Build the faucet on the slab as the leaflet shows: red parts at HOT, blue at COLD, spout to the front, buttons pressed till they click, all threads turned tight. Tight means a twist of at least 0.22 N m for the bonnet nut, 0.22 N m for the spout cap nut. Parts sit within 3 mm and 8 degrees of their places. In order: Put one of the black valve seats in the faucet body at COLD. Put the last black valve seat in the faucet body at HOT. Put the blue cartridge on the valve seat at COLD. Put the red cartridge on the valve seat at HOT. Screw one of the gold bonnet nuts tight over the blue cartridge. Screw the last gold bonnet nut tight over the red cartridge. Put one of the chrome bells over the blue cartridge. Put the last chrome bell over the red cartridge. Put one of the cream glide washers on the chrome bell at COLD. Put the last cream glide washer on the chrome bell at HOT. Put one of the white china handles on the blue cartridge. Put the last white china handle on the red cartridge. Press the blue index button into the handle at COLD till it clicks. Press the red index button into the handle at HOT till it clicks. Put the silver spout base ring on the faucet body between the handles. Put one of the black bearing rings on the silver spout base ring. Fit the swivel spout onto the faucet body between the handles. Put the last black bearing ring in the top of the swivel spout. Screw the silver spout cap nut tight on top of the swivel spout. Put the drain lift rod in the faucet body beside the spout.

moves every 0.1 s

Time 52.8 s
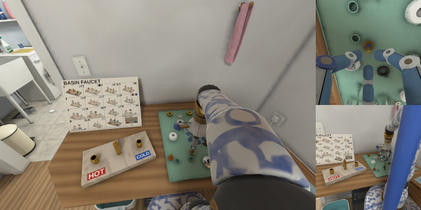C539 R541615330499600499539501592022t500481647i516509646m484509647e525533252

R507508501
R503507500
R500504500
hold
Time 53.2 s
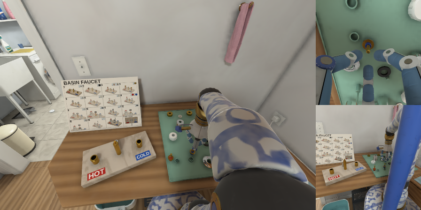C539 R542617330499600499539501592022t500481647i516509646m484509647e525532254

R500500500
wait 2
R500505500
R500512500
R500517500
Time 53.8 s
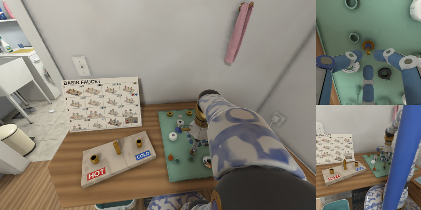C539 R542619330499600499539501592022t500481647i516509646m484509647e526532254

R500519500
R500516500
R500512500
R500507500
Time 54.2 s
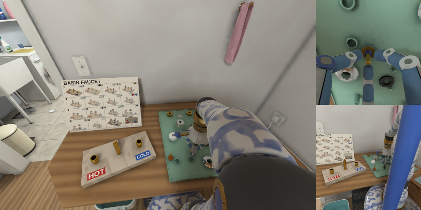C539 R542626330499600499539501592022t500481647i516509646m484509647e527532257

hold
hold
Rt500503500i497499500m503499500
Rt500505500i496498500m504498500
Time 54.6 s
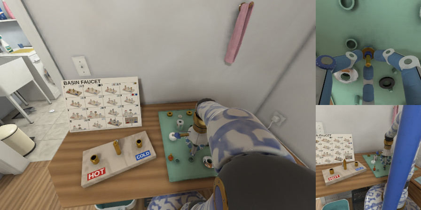C539 R542627330499600499539501592021t500481647i516509646m484509647e527532257

Rt500505500m504498500
Rt500505500i496497500m504497500
Rt500505500i496497500m504497500
Rt500505500i496497500m505497500
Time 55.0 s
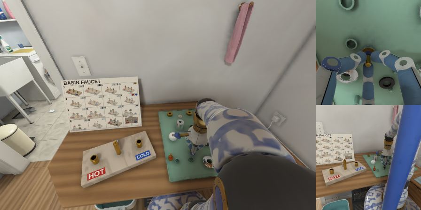C539 R542627330499600499539501592008t500489647i511506647m489506647e527532257

Rt500505500i496497500m505497500
Rt500501500i495498500m501500500
Rt500503498i496498498m504498497
Rt500506496i492496495m509495494
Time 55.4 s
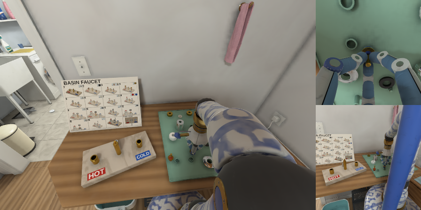C539 R542627330499600499539501592005t500490647i509505647m490505647e527532257

Ri493496495
Rt500505498i495497497m507496497
Ri495497497m506496497
hold
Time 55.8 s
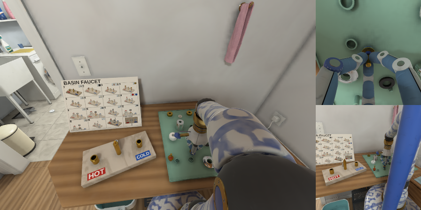C539 R542627330499600499539501592005t500490647i509505647m491505647e527532257

hold
R497492500
R490484501
R474480503
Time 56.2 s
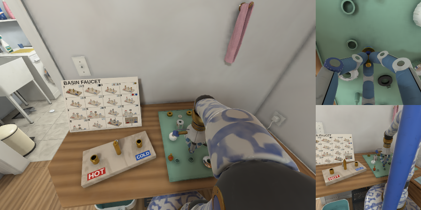C539 R539623330500600499539501592005t500490647i509505647m491505647e526532255

R457480505e493502494
R445481506e494501497
R440482507t500505497i493497496m507495496e498500502
R438483507500500502500t500506497i492496495m508495495
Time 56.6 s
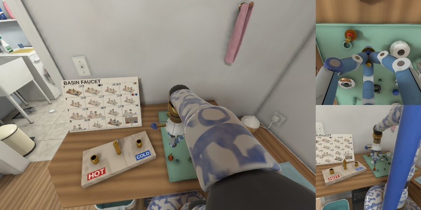C539 R515615332501600499539501592004t500490647i509505646m491505647e524532254

R437484507m508494495
R437486508
R438487508
R444490507
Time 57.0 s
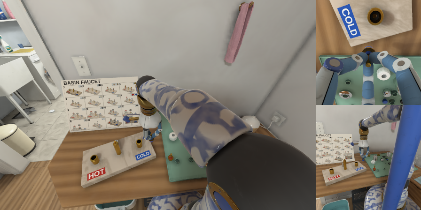C539 R489608335500600499539501592004t500490647i509505646m491505647e527531263

R452494505
R467501504500500502500
R482507502
R493506501
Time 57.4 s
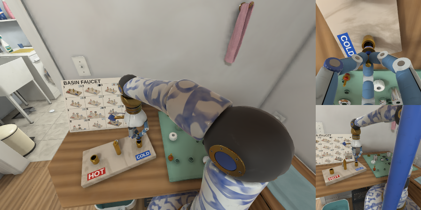C539 R477609336499600499539502592004t500490647i509505646m491505647e530532275

Rt500504498i495498498m505496497
hold
Ri495498497
R500501500
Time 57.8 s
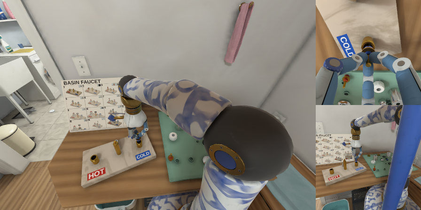C539 R477610336499600499539502592004t500490647i509505646m491505647e530532276

R500504500499500500500
R501508500498500499500
R501510501
R500511500
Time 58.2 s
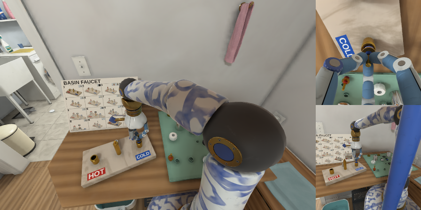C539 R477613336500600497539503592005t500490647i509505646m491505647e530532278

R500510500
R500508500
hold
R500501500
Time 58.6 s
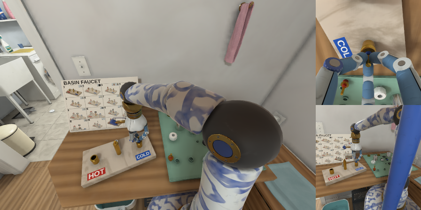C539 R477616336500600497539503592005t500490647i509505646m491505647e530533280

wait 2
Rt500504498i496498498m504497498
Rt500501499i499499499m501499499
Rt500499500i501500500m499500500
Rt500499500i501501500m499501500
Rt500498500i501501500m498501500
Rt500497500i502502500m498501500
Rt500495500i504502500m496502500
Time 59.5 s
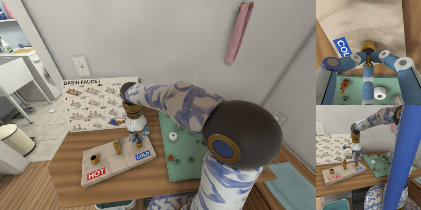C539 R477616336500600497539503592009t500488647i511506646m489506647e530533280

Ri503502500
hold
Rm499501500
hold
hold
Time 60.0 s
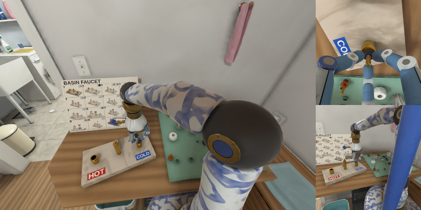C539 R477616336500600497539503592017t500483647i514508646m486508647e530533280

R500492500
R501483500
R504474498500498500500
R509471496500496500500t500498500i503502500m498501500
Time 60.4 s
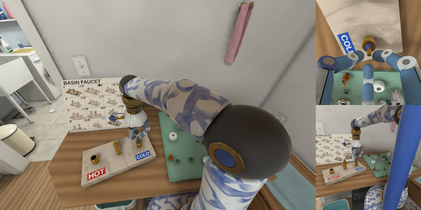C539 R478608335500600497537503593017t500483647i514508646m486508647e530532276

R520477492500494499500
R532487488500492499500t500498500m498501500
R542500483500490500500
R548510481500488500500
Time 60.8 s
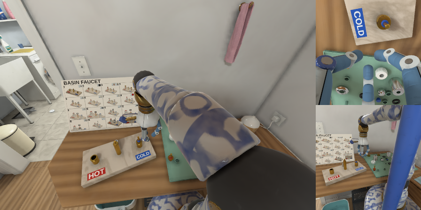C539 R493604330499600498525502597022t500481647i517510646m484509647e526532259

R549517481500487500500e488506461
R548520481500487500500
R541520484500490499500
R532518487500493499500
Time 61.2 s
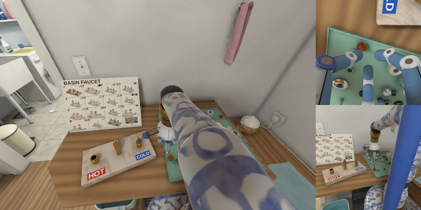C539 R511612323498600499508501600022t500481647i517510646m484509647e523534245

R519516492499496499500
R508513496499498499500
R503508499
R501503500
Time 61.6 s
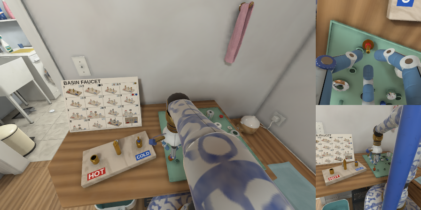C539 R515617322498600498505502600022t500481647i517510646m484509647e523535244

hold
hold
R499507500
R499515500
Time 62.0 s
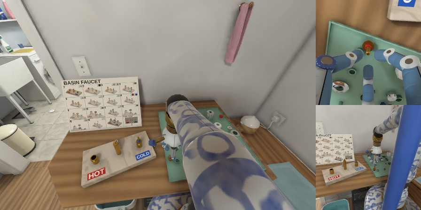C539 R515618322499600498505502600022t500481647i517510646m484509647e523534244

R500518500
R500518500
R500514500
R500509500
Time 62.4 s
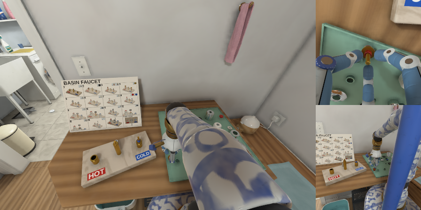C539 R515626322499600498506502600022t500481647i517510646m484509647e524534247

R500505500501500500500
hold
hold
Rt500503500i498499500m503499500
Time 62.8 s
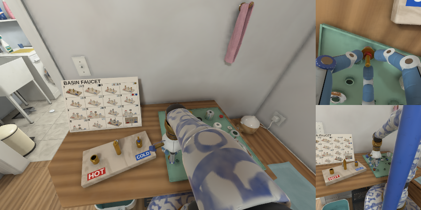C539 R515627322499600499506501600022t500481647i517510646m484509647e524534247

Rt500505500i496498500m505497500
Rt500505500
Rt500505500i496498500m505497500
Rt500505500i496498500m505497500
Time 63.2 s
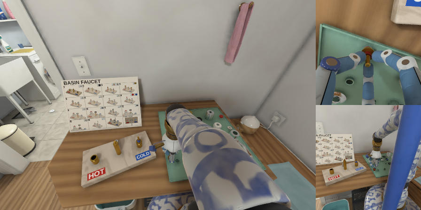C539 R515627322499600499506501600011t500487647i513507646m489506647e524534247

Rt500505500i496498500m505497500
Ri496497500
Rt500500499i496497500m501500499
Rt500503498i498498498m505497497
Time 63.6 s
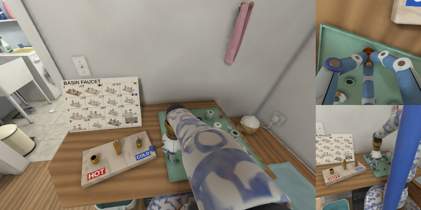C539 R515627322499600499506501600006t500489647i510505647m491505648e524534247

Rt500507497i494497496m509495495
Ri495498497m508495496
Rt500505498i495498497
hold
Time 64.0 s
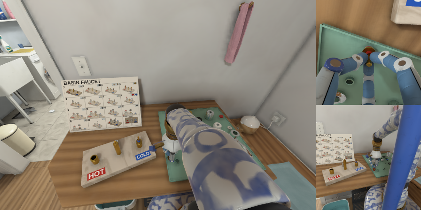C539 R515627322499600499506501600004t500491647i510506646m492505647e524534247

hold
R499489500
R495478500
R482470499
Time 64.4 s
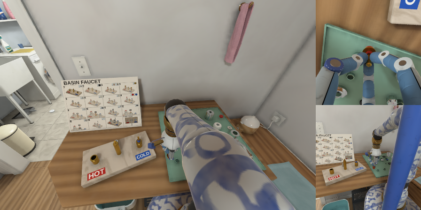C539 R513621322499600499506501600004t500491647i510506646m492505647e523534245

R466466498t500506497i494497497m507494496
R452468497i493496496m508494495e496501499
R444475496t500507497i492496496m509493495
R439482496
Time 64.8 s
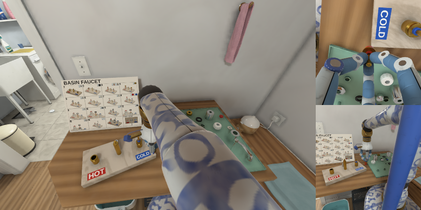C539 R492608320500600499505501600004t500491647i510506646m492505647e522534244

R438486496
R437488497m509493494
R436489497
R436489496
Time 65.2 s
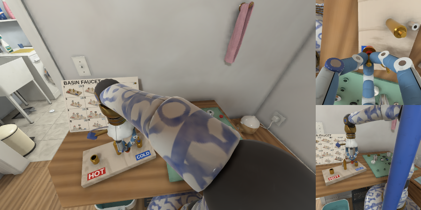C539 R466603318501600499505501600004t500491647i510506646m492505647e525532261

R436489496500500503500
R435492497
R435500496
R445511496
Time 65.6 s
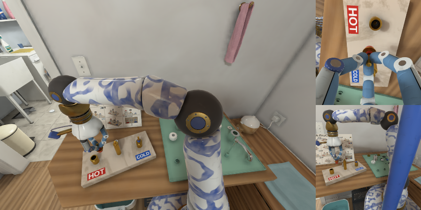C539 R439601315500600498505502600004t500491647i510506646m492505647e521539296

R460518497
R478520498
R491518499
R498510500
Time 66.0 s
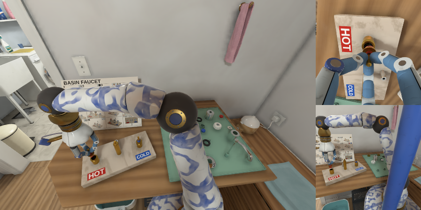C539 R431609315500600499505501600004t500491647i510506646m492505647e512544303

hold
Rt500505497i495498498m506495496
hold
R500501500
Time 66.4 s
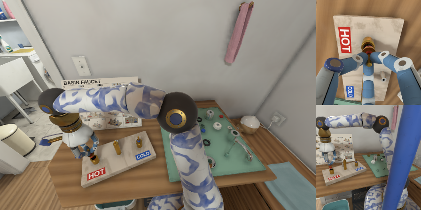C539 R431609315499600499505501600004t500491647i510506646m492505647e512544303

R501505500498500499500
R502509501497500498500
R502511501498500498500
R501511500499500499500
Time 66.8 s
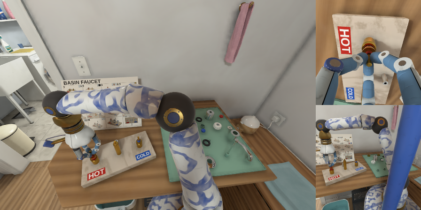C539 R431613315502600496505504600004t500491647i510506646m492505647e511545304

R500510499
R500508500
R500504500
hold
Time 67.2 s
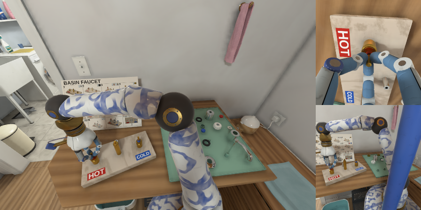C539 R431616315502600496505504600006t500490647i510506647m491505648e511545305

hold
Rt500503499i497499499m503497498
Rt500499500i500500501m501500500
Ri501501500m499500500
Rt500498500i502501500m499501500
Rt500498499i502501499m498501499
Rt500497500i503501500m497501500
Rt500495500i503502500m495503500
Ri502501500
